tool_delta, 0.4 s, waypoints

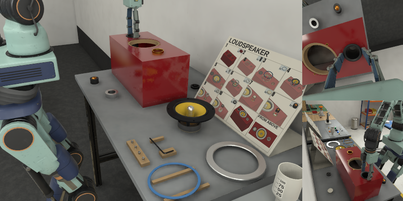R -88 329 1341, 0 100 -1, -42 1 91, 70. Base. Camera 549, 0 47 88, 100 0 0

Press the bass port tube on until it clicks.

R500500498500500500491 B500500500
